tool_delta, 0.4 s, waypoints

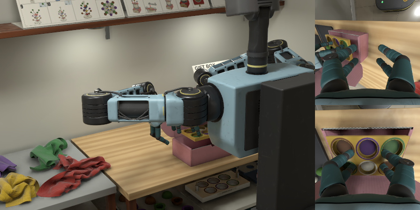R 168 711 1756, 1 100 0, -87 0 -49, 57, tips 19 -37 131, 19 37 131, -19 37 131, -19 -37 131. L 25 673 1620, 43 87 26, -75 50 -44, 46, tips 18 31 131, 19 -31 131, -19 -31 131, -19 30 131. Base. Camera 827, -1 32 95, 100 3 0

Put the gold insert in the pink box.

R495500557500500499485t500512498i500480496m500480496r500520496 L500500500500500500501t500500500i500500500m500499500r500500500 B500500500
